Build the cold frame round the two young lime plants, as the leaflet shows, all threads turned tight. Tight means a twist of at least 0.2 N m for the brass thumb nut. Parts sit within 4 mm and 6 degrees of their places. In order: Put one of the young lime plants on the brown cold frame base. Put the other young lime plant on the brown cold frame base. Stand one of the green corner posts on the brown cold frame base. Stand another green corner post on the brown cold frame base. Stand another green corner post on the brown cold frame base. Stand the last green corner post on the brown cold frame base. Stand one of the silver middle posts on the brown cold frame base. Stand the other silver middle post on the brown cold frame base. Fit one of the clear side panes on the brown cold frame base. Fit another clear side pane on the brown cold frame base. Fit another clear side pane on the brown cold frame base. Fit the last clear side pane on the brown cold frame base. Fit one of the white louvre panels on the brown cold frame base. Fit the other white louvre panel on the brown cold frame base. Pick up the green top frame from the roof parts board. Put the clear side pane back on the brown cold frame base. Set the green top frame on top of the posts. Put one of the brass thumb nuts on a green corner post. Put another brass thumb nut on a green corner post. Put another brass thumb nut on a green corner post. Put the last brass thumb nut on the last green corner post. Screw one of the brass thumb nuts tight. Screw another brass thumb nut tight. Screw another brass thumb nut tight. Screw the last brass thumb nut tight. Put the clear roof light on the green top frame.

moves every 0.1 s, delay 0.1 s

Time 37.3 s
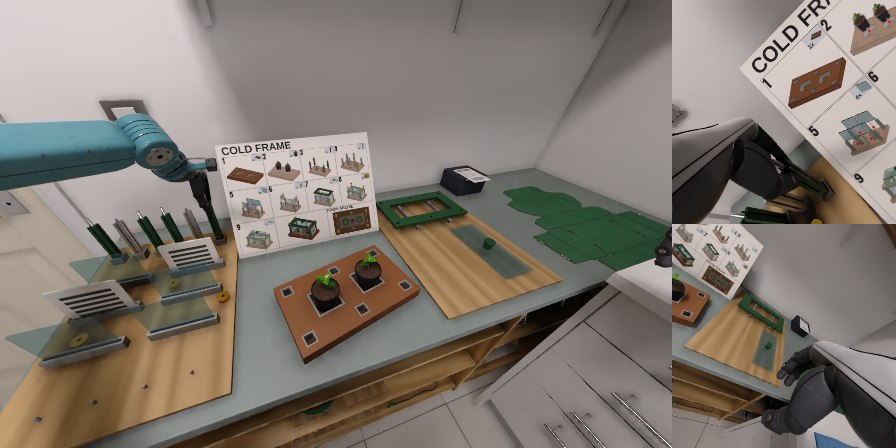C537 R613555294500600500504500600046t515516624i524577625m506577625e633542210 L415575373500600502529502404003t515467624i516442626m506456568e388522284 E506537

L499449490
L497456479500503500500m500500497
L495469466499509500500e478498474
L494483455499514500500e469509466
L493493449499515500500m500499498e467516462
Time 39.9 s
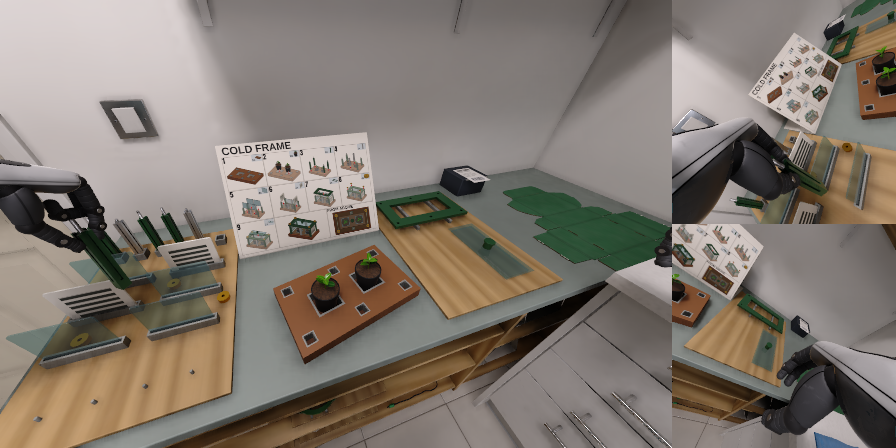C537 R613555294500600500504500600046t515516624i524577625m506577625e633541210 L407553313500600500475500403004t515467624i516442626m506455562e363546243 E506537

Le502507507
Le502510508
Le503511510
Le503512510
Le505513513
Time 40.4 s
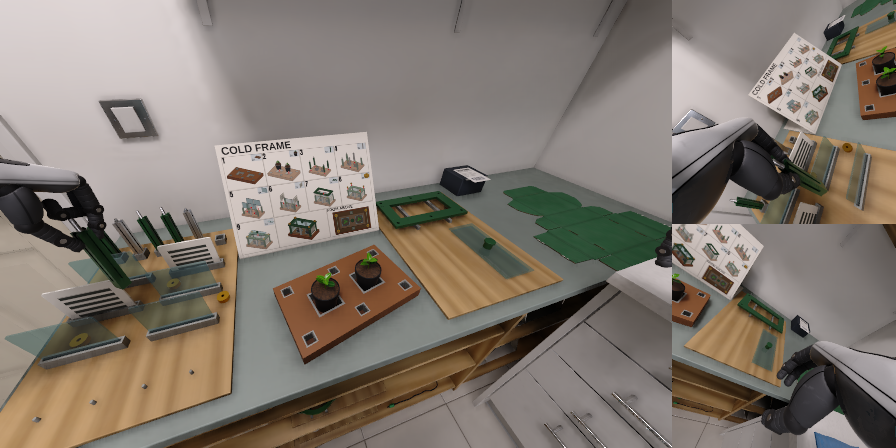C537 R613555294500600500504500600046t515516624i524577625m506577625e633541210 L407553312500600500475500403004t515467624i516442626m506455562e365550246 E506537

Le507517516
Le508518517
hold
hold
hold
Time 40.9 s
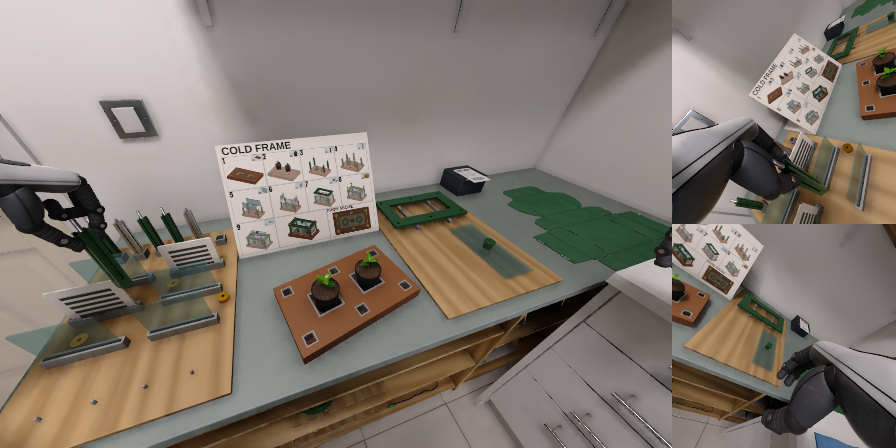C537 R613555294500600500504500600046t515516624i524577625m506577625e633542210 L407553313500600500475500403004t515467624i516442626m506455562e368558254 E506537

L500491499
L500483500e493473492
L503483502500503500500
L508490503500505500500
L517497507500506499500e499486502
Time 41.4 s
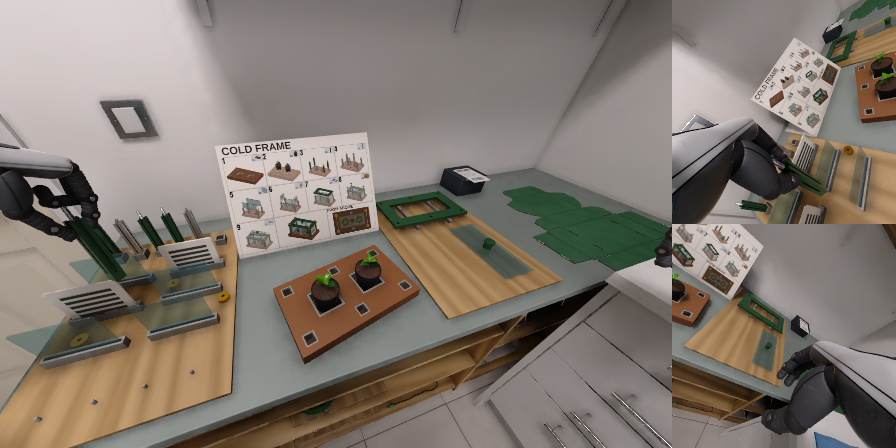C537 R613555294500600500504500600046t515516624i524577625m506577625e633542210 L408548313500600500472500404004t515467624i516442626m506455562e366549251 E506537

L524502510501506499500e507503522
L533504513501507499500
L543506516500508499500
L550507519500507500500e526511550
L553508520501507500500e527505544
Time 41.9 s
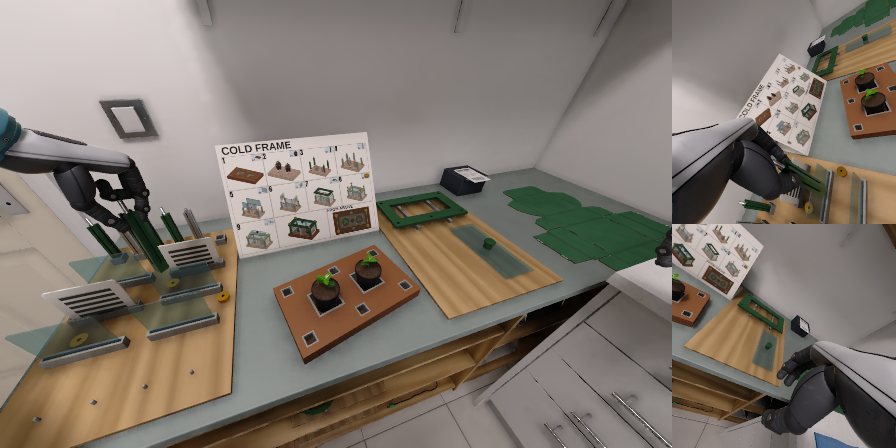C537 R613555294500600500504500600046t515516624i524577625m506577625e633542210 L425549319501600500461500408004t515467624i516442626m506455562e371550264 E506537

L552508519501508500500e529504540
L551508519501509499500
L551509520500510499500
L551509519500510499500
L551508519501510499500
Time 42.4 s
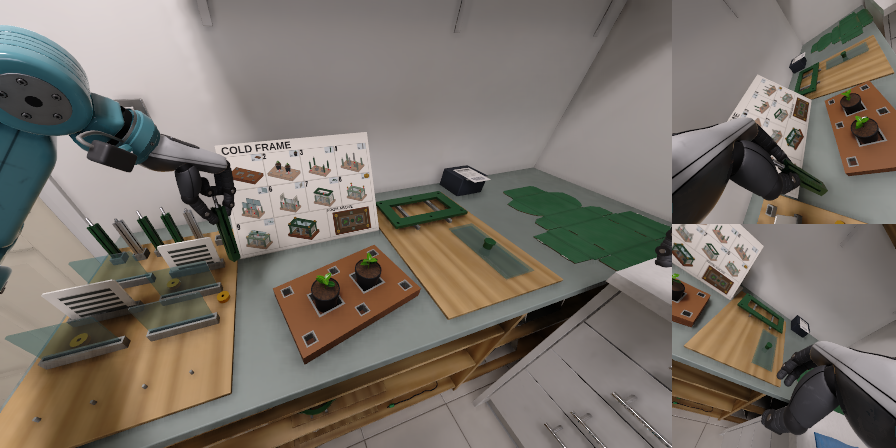C537 R613555294500600500504500600046t515516624i524577625m506577625e633541210 L452554329500600500447500415004t515467624i516442626m506455562e387553286 E506537

L551508519501510499500e534499524
L552508520501510499500e535498522
L551508520501510499500e537499520
L551509519501510499500
L551508519501510499500
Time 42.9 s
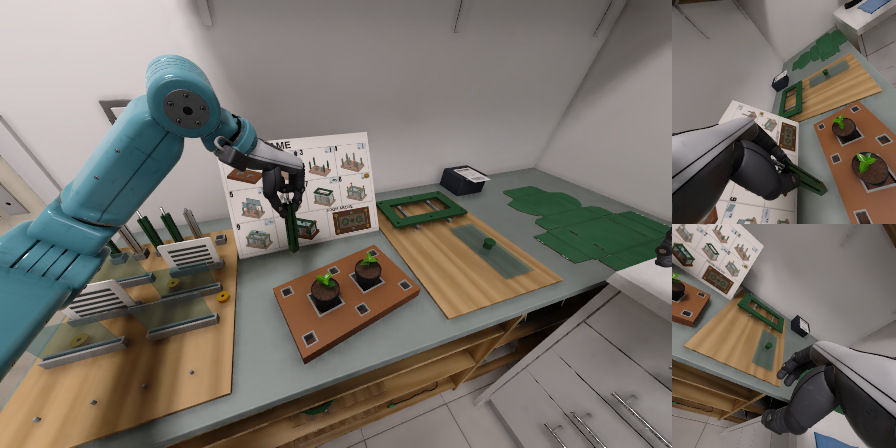C537 R613555294500600500504500600046t515516624i524577625m506577625e633541210 L477558339501600500434501425004t515467624i516442626m506455562e407554299 E506537

L551509520501510499500
L551509520501509499500
L551511520501509499500
L550513520501509499500
L547517519501509499500
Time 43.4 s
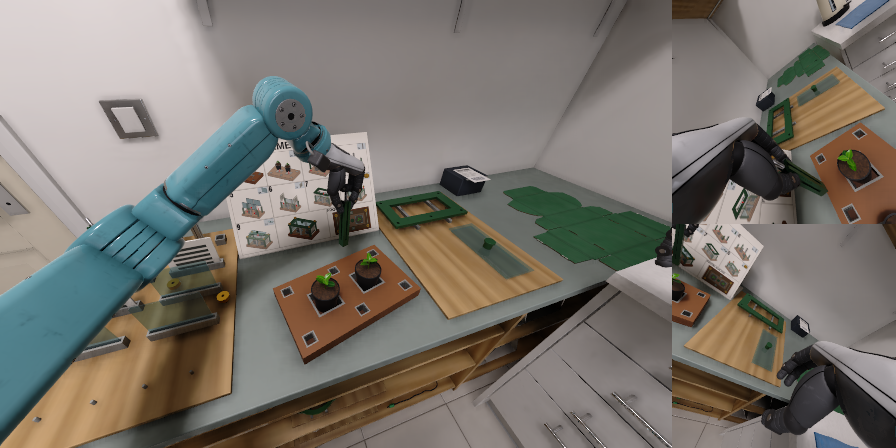C537 R613555294500600500504500600046t515516624i524577625m506577625e633541210 L507564350501600500421501439004t515467624i516442626m506455562e430552305 E506537

L542523516501510499500
L532525513501508499500
L518523508501504499500
L507517504
L501509501
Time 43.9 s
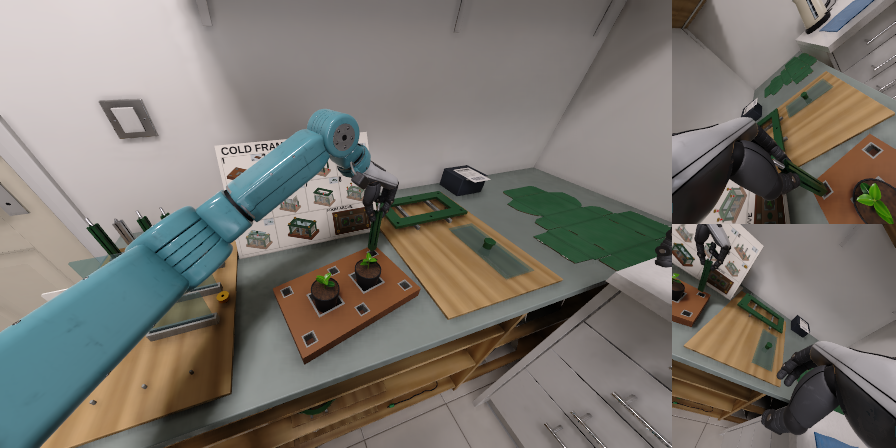C537 R613555294500600500504500600046t515516624i524577625m506577625e633541210 L523575356502600501414502450004t515467624i516442626m506455562e447553305 E506537

hold
hold
hold
L500501501
L500503501499499499500t503485495
L500504502499498499500
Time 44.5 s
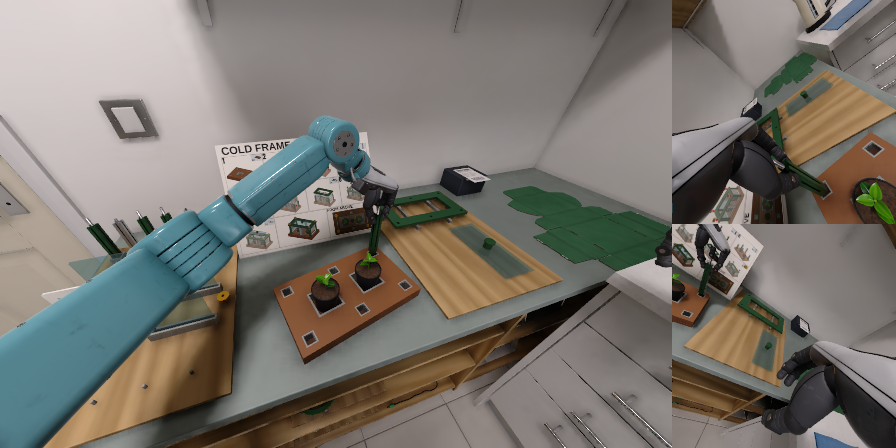C537 R613555294500600500504500600046t515516624i524577625m506577625e633542210 L523576356502600501414503450004t515467624i516442626m506455562e447555305 E506537

L500505502
L500505501
L500506500
L500506500
L500506500
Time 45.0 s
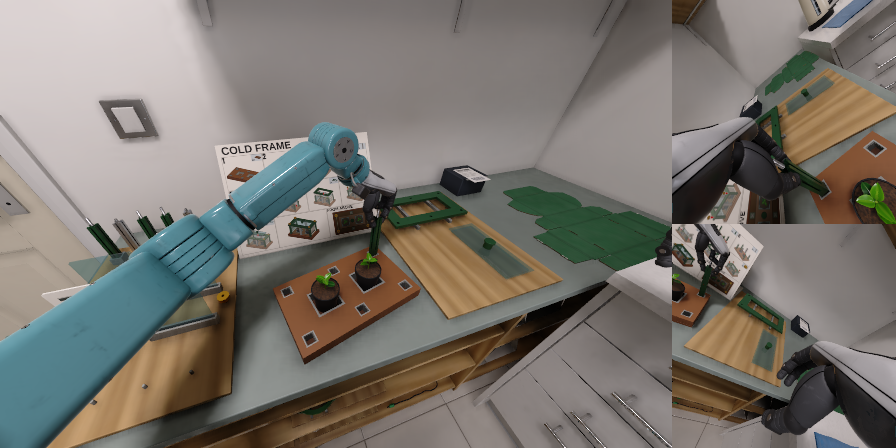C537 R613555294500600500504500600046t515516624i524577625m506577625e633542210 L524579357503600500415503448004t516467624i516442626m506455562e447556305 E506537

L500506500
L500506500
L500506500
L500505500
L500505500
